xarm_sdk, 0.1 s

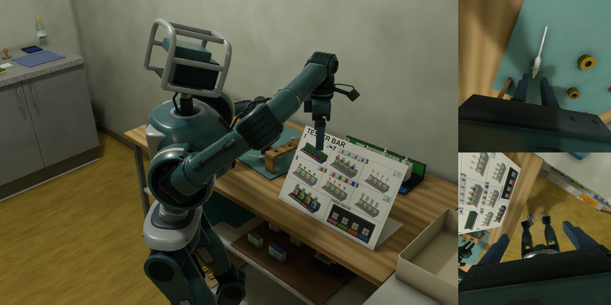R 413 -49 446, 0 0 -100, 0 -100 0, 110. L 226 524 64, 10 -6 -99, 49 87 -1, 25. Base. Camera 341 -1232 1073, -13 86 -50, 99 13 -4
right.set_servo_cartesian([413.4, -49.4, 445.6, 180.0, 0.0, 0.0])
right.set_gripper_position(850)
left.set_servo_cartesian([225.8, 523.6, 64.1, -179.6, 6.5, 150.8])
left.set_gripper_position(191)
base.move(0.0, 0.0, 0.0)

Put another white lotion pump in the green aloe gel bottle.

left.set_servo_cartesian([227.2, 523.3, 54.1, -179.6, 6.6, 150.7])
base.move(0.1, -0.1, 0.0)
